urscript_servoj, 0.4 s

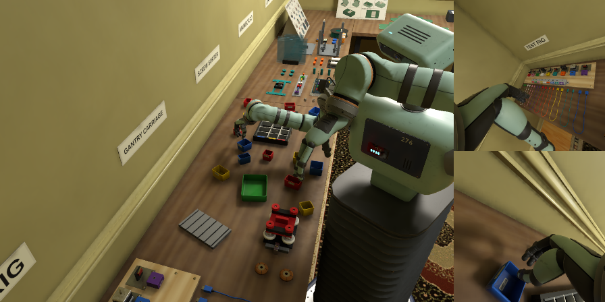R joints -28 23 59 108 44 -95 74, 61 -692 62, 0 0 -100, -8 -100 0, 15, tips 12 25 105, 20 53 105, 5 54 105. L joints 140 43 -91 88 131 -97 103, 468 -9 514, 0 1 -100, -100 0 0, 81, tips 13 10 103, 18 -89 104, 3 -90 105. Torso joints 267. Base. Camera 974 327 985, -51 -63 -59, -76 65 -4
servoj([-0.4830, 0.3958, 1.0315, 1.8817, 0.7728, -1.6643, 1.2863]) # right
rq_move(206) # right
set_thumb([0.012, 0.025, 0.105]) # right
set_index([0.020, 0.053, 0.105]) # right
set_middle([0.005, 0.054, 0.105]) # right
servoj([2.4424, 0.7554, -1.5845, 1.5381, 2.2847, -1.7003, 1.8005]) # left
rq_move(0) # left
set_thumb([0.013, 0.010, 0.103]) # left
set_index([0.018, -0.089, 0.104]) # left
set_middle([0.003, -0.090, 0.105]) # left
set_torso([0.267])
set_base([0.000, 0.000, 0.0000])

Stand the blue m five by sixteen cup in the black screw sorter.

servoj([-0.4855, 0.3802, 1.0061, 1.8286, 0.7344, -1.5637, 1.2380]) # right
rq_move(226) # right
set_thumb([0.012, 0.030, 0.105]) # right
set_index([0.020, 0.050, 0.105]) # right
set_middle([0.005, 0.050, 0.105]) # right
set_base([0.000, 0.000, 0.0002])
